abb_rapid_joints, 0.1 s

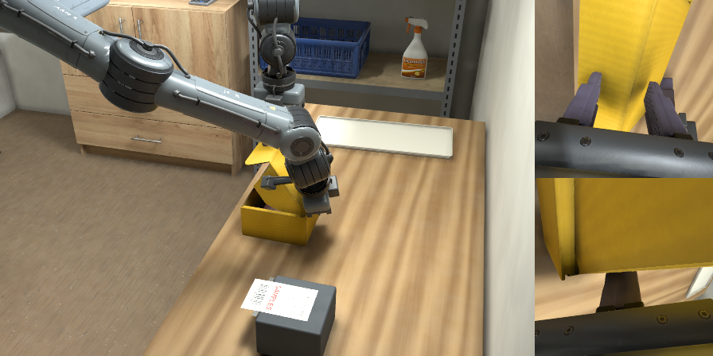R joints 65 8 -97 38 -45 23 103, 591 -11 61, 1 57 -82, -33 77 54, 0. L joints 89 11 -109 83 -71 0 72, 492 33 186, 1 0 -100, 100 -1 1, 52. Torso joints 559. Base. Camera 809 -1057 784, -26 81 -52, 96 29 -2
T_ROB_R: MoveAbsJ [64.7,8.3,-97.1,38.4,-45.3,22.7,103.2], vmax, fine, tool0;
T_ROB_R: g_MoveTo 0.0;
T_ROB_L: MoveAbsJ [88.9,10.5,-109.0,83.3,-70.6,0.4,72.3], vmax, fine, tool0;
T_ROB_L: g_MoveTo 52.2;
Set_torso [559.1];
Set_base [0.0,0.0,0.0];

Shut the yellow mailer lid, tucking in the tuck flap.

T_ROB_R: MoveAbsJ [64.7,8.4,-97.0,38.7,-45.3,22.5,103.2], vmax, fine, tool0;
T_ROB_L: MoveAbsJ [87.6,11.9,-110.3,87.7,-67.4,-7.8,75.0], vmax, fine, tool0;
T_ROB_L: g_MoveTo 41.9;
Set_base [0.1,0.1,0.0];
